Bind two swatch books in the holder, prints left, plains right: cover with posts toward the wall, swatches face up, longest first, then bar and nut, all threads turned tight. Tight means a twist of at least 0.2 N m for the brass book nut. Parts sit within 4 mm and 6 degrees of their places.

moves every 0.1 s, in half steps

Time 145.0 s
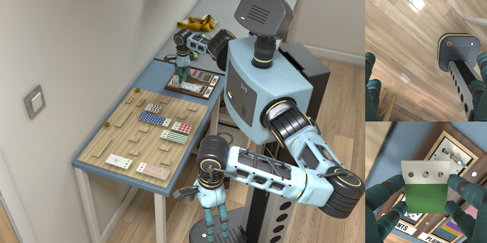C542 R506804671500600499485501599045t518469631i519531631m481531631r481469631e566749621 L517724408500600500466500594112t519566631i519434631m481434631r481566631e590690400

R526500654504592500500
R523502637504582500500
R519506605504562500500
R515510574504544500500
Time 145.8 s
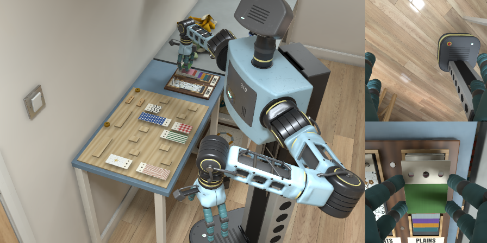C542 R511806696500600500537500593045t518469631i519531631m481531631r481469631e551745631 L517724409500600500466500594112t519566631i519434631m481434631r481566631e590690400

hold
hold
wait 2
R503500498
hold
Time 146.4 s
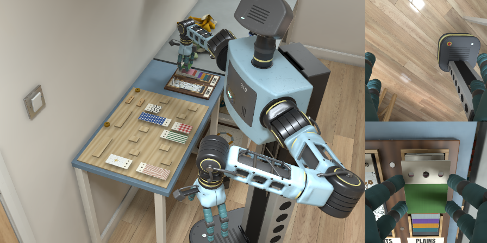C542 R511806696500600501537499593045t518469631i519531631m481531631r481469631e551745631 L517724409500600500466500594112t519566631i519434631m481434631r481566631e590690400

hold
hold
R499502498
R499504498499502498500
R499510498
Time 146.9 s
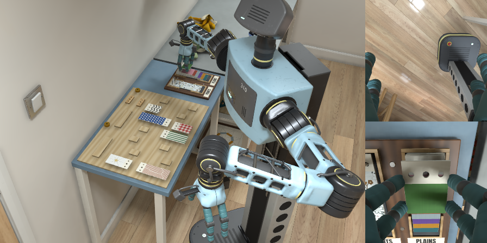C542 R511807696500600501537499593045t518469631i519531631m481531631r481469631e551745631 L517724409500600500466500594112t519566631i519434631m481434631r481566631e590690400

R502512499
R502512499
hold
hold
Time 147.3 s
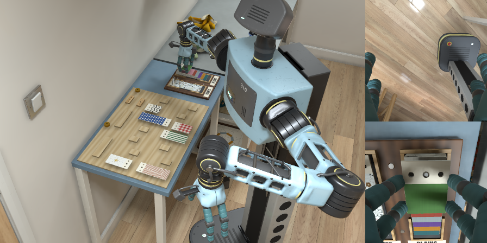C542 R511808696501600500537499593045t518469631i519531631m481531631r481469631e550746631 L517724409500600500466500594112t519566631i519434631m481434631r481566631e590690400

hold
R502506499
R502514499
R500520500
R500520500t500509498i500485496m500485496r500516496
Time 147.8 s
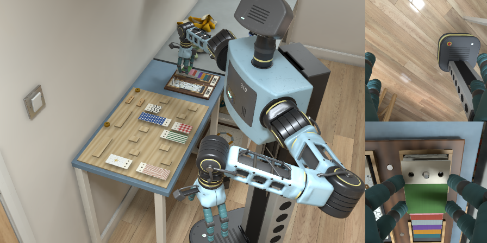C542 R511810696501600500537500593045t518469631i519531631m481531631r481469631e549746631 L517724409500600500466500594112t519566631i519434631m481434631r481566631e590690400

R501514502t500503499i500495499m500495499r500505499
Rt500499500i500501500m500501500r500499500
Rt500497500i500503500m500503500r500497500
R502500499t500495500i500505500m500505500r500495500
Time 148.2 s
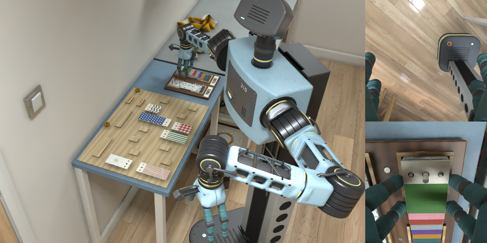C542 R511812696501600500537499593050t518467631i519533631m481533631r481467631e549746631 L517724409500600500466500594112t519566631i519434631m481434631r481566631e590690400

Rt500495500i500505500m500505500r500494500
Rm500503500r500496500
Rt500499500i500502500r500498500
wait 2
R502492499
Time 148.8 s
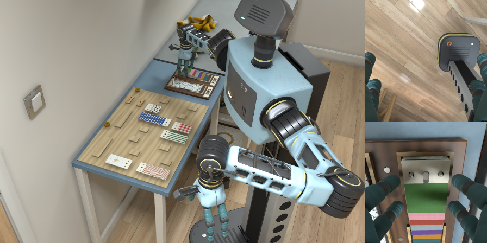C542 R511812696501600500537499593058t518463631i519537631m481537631r481463631e549746631 L517724409500600500466500594112t519566631i519434631m481434631r481566631e590690400

R502482499t500498500i500502500m500503500r500498500
R500466496500496500500
R498456489500490500500t500498500i500502500r500498500e523490503
R494458473500474500500
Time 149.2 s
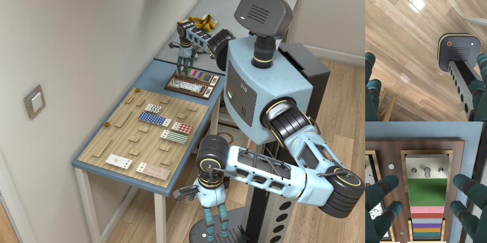C542 R511808695501600501535499593062t518461631i519539631m481539631r481461631e551746631 L517724409500600500466500594112t519566631i519434631m481434631r481566631e590689400

R487468452498456501500
R478484425497428499500
R471494401497406499500
R465500382497388499500
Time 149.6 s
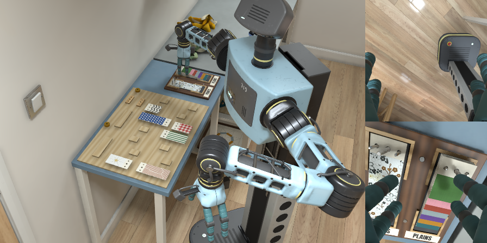C542 R507804685501600501501499600062t518461631i519539631m481539631r481461631e558746628 L517724409500600500466500594112t519566631i519434631m481434631r481566631e590689400

R463500371496378500500
R460500366496372500500
R462500365496370500500
R459502364496370500500e530478504
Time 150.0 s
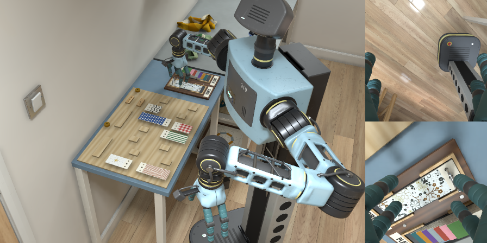C542 R500804663501600502435500576062t518461631i519539631m481539631r481461631e566746624 L517724408500600500466500594112t519566631i519434631m481434631r481566631e590689400

R459502364496370500500
R461502363496370500500e506490506
R462500365496370500500e492498507
R460500366496370500500
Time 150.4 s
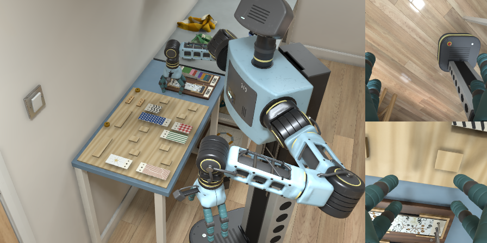C542 R493804641501600501401500511062t518461631i519539631m481539631r481461631e568744626 L517724408500600500466500594112t519566631i519434631m481434631r481566631e590689400

R460498366496370500500
R460500366497370499500
R461500368497374499500
R464506380497384499500
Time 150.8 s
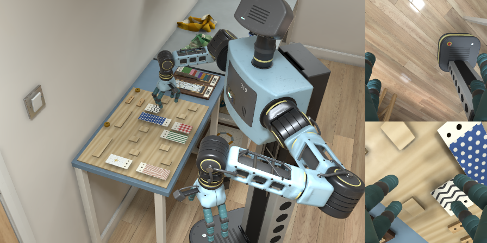C542 R486804619501600501419501441062t518461631i519539631m481539631r481461631e561741631 L517724408500600500466500594112t519566631i519434631m481434631r481566631e590690400

R469512398496400500500
R478524425497424502500
R485532446497448502500
R493532472498470501500
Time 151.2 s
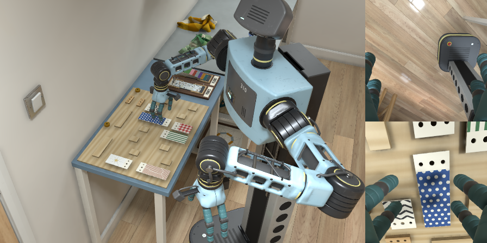C542 R482807604500600501457501410062t518461631i519539631m481539631r481461631e550739635 L517724408500600500466500594112t519566631i519434631m481434631r481566631e590690400

R497526488
hold
hold
hold
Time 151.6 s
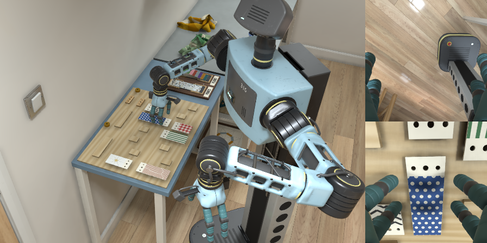C542 R481811602500600500462500407062t518461631i519539631m481539631r481461631e548739635 L517724408500600500466500594112t519566631i519434631m481434631r481566631e590690400

hold
hold
R500508500t500501500i500499500m500499500r500501500
R500516500498498501500t500505500i500493500m500493500r500507500
R501526502t500501500i500499500m500499500r500501500
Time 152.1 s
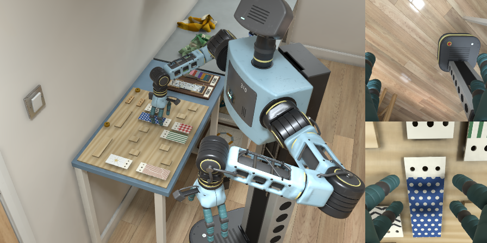C542 R481812602500600500463500407057t518463631i519536631m481537631r481464631e548740635 L517724408500600500466500594112t519566631i519434631m481434631r481566631e590690400

R501530502t500506500i500491499m500491499r500509499
R501526502t500499500i500501500m500501500r500499500
R500520500
hold
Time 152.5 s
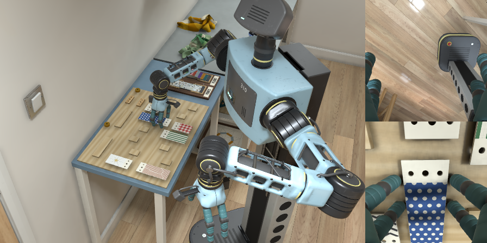C542 R481817602500600499463500407056t518463631i519535631m481536631r481465631e547741635 L517724408500600500466500594112t519566631i519434631m481434631r481566631e590690400

R503506501
hold
Rt500505500i500495500m500495500r500505500
hold
R503500501500500500500t500505500i500495500m500495500
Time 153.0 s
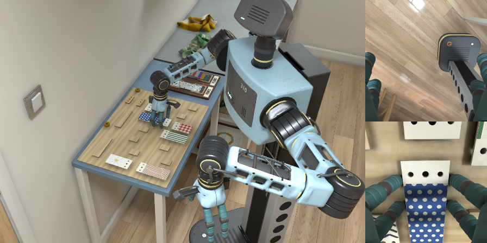C542 R481817602500600500463500407051t518466631i519533631m481534631r481465631e547741634 L517724408500600500466500594112t519566631i519434631m481434631r481566631e590690400

Rt500505500i500495500m500495500r500505500
Rt500500501i500499500m500495500r500505500
Rt500499500m500500499r500505500
Rt500501500i500498500m500498500r500501500
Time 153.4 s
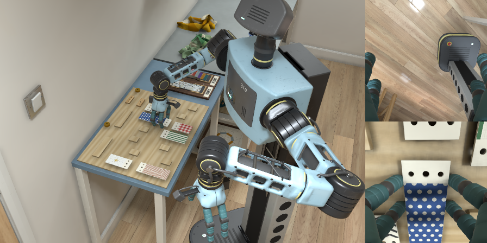C542 R481817602500600500463500407049t518467631i519532631m481532631r481467631e547741634 L517724408500600500466500594112t519566631i519434631m481434631r481566631e590690400

Rt500507498i500490498m500490498r500508498
Rt500512497i500482496m500482496r500516496
Rt500515497i500479495m500478495r500521495
Ri500479495
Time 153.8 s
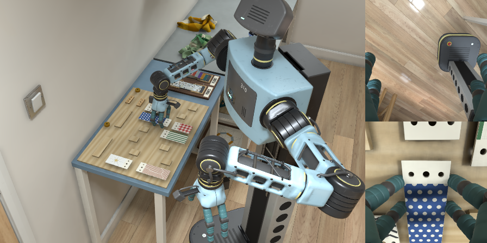C542 R481817602500600500463500407046t518469630i519531631m481530631r481469631e547741634 L517724408500600500466500594112t519566631i519434631m481434631r481566631e590690400

hold
hold
R501490502
R501478502500502500500
R503456510500512500500
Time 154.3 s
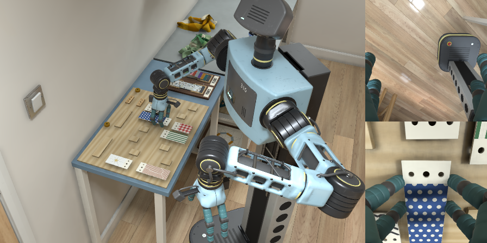C542 R481815603500600500463500407045t518470630i519531631m481530631r481469631e548741635 L517724408500600500466500594112t519566631i519434631m481434631r481566631e590690400

R508440518500524500500
R513436539500548500500
R518444556500572500500
R524464578499600498500
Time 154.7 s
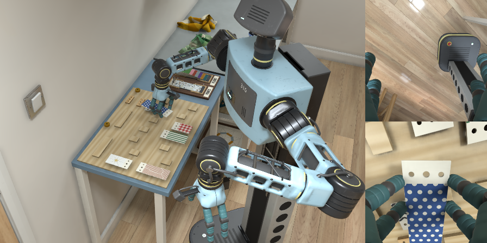C542 R483805609499600499438499422045t518470630i519531631m481530631r481469631e554740634 L517724408500600500466500594112t519566631i519434631m481434631r481566631e590690400

R529482594501618497500
R531494602501630497500
R533500606502634499500
R531500607502636499500
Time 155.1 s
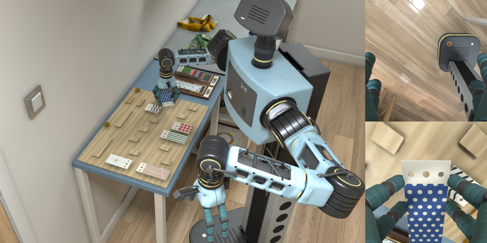C542 R488804625500600499401500484045t518470630i519531631m481530631r481469631e563744628 L517724408500600500466500594112t519566631i519434631m481434631r481566631e590690400

R533502606503636498500
R531500607503636498500
R533502606503636498500
R531500607502636499500
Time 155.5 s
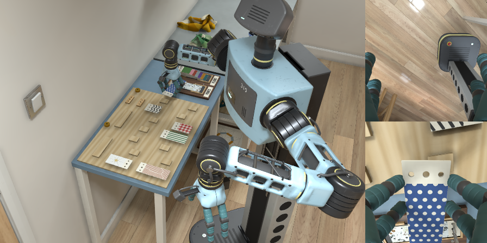C542 R493804643500600499419501559045t518470630i519531631m481530631r481469631e566750621 L517724408500600500466500594112t519566631i519434631m481434631r481566631e590690400

R533502606502636499500
R531500607502636499500
R532502604503634498500
R530502596503626498500e464514498
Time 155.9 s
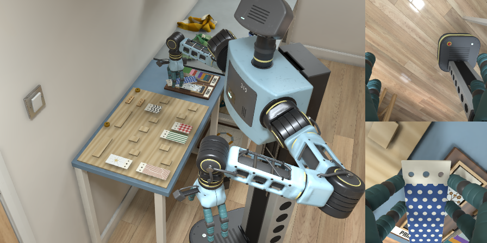C542 R498804661501600499484501599045t518470630i519531631m481530631r481469631e561755618 L517724408500600500466500594112t519566631i519434631m481434631r481566631e590690400

R525502585504610500500
R520506567504586500500
R513510548504560500500
R509512527502536499500
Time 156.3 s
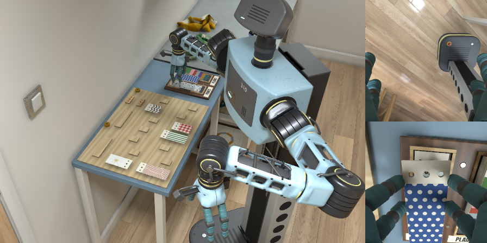C542 R501805672501600500531500595045t518470630i519531631m481530631r481469631e556756618 L517724409500600500466500594112t519566631i519434631m481434631r481566631e590689400

R504512511
R502506503
hold
hold
R503502501503500501500
